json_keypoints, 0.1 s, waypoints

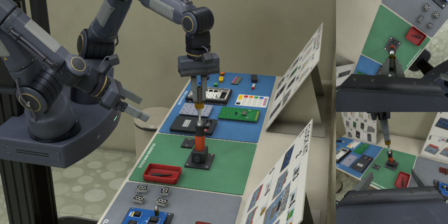R 366 -182 1007, 71 39 -59, 48 -87 0, 110. L 512 -88 1019, 2 0 -100, -89 -45 -2, 14. Base. Camera 881 -1523 1675, -28 86 -43, 95 30 -2
{"right": {"points": [280.7, -229.4, 1077.8, 334.0, -125.6, 1007.2, 397.0, -239.1, 1007.2]}, "left": {"points": [509.5, -87.7, 1139.3, 496.5, -95.4, 1019.0, 526.7, -80.3, 1019.5]}, "base": [0.0, 0.0, 0.000]}

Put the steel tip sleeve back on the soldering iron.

{"right": {"points": [280.4, -229.4, 1077.9, 333.7, -125.6, 1007.3, 396.7, -239.1, 1007.3]}, "left": {"points": [508.9, -85.9, 1136.5, 499.7, -90.8, 1016.5, 517.6, -81.9, 1016.5]}, "base": [0.3, -0.5, 0.000]}
